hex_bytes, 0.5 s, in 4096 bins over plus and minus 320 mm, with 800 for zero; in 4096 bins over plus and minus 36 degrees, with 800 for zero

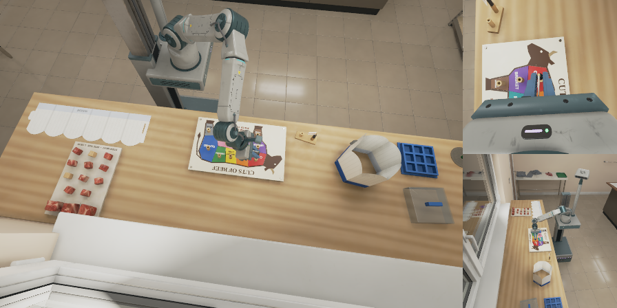R 106 866 314, 56 82 -7, -13 1 -99, 11. Base. Camera 1827, 0 94 34, 100 0 0

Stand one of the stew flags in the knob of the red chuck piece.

7CA8018598757FF721FFF800800800
